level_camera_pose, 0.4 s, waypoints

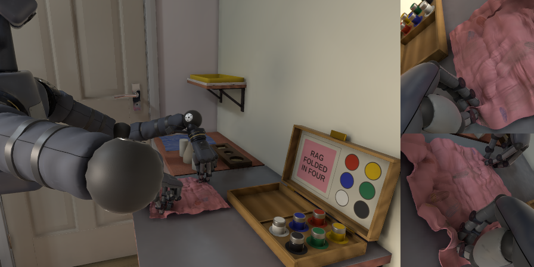R -106 421 719, 0 100 0, 52 0 86, 0, tips 15 39 124, 24 53 125, 6 56 125, -10 41 60, -21 40 54. L 6 421 926, 1 100 0, -45 1 89, 1, tips 15 -39 124, 24 -53 126, 6 -57 125, -10 -42 59, -22 -40 54. Base. Camera 1216, 0 26 96, 100 0 0
R473605430500600500552500586000t500500500i500500500m500500500r500500500l500500500 L501605482501600500455501589001t500500500i500500500m500500500r500500500l500500500 B500500500

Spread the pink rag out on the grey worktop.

R473606429500600500552500586043t500477499i498524499m500516500r500500504l500499505 L501606483499600501455499589039t500518500i498476498m500484500r500500505l501500506
